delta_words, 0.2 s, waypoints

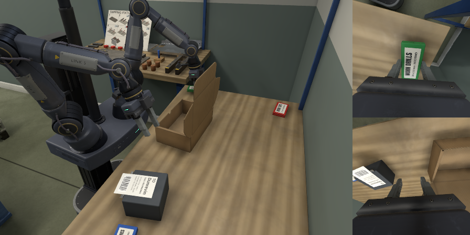R -100 482 632, 37 91 -19, 46 0 89, 50. L 105 603 1149, 17 99 -4, 26 0 97, 51. Base. Camera 1471, -2 57 82, 100 3 0

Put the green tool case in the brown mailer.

R right 0 L left 2 up 39 near 9 tipaway 0 close 8 B500500500
